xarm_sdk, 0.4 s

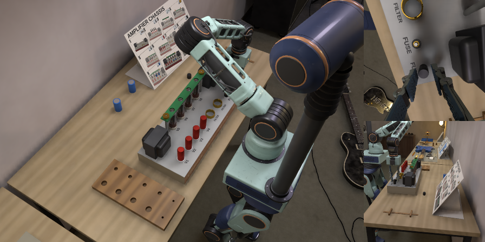R 299 -340 929, 2 1 -100, 100 3 2, 33. Base. Camera -76 718 2040, 32 -52 -79, -86 -52 0
arm.set_servo_cartesian([299.5, -340.1, 929.2, 178.9, -0.4, 91.8])
arm.set_gripper_position(204)
base.move(0.0, 0.0, 0.0)

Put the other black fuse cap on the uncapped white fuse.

arm.set_servo_cartesian([297.8, -339.7, 940.3, 178.9, -0.5, 95.8])
arm.set_gripper_position(245)
base.move(0.0, -0.1, 0.0)
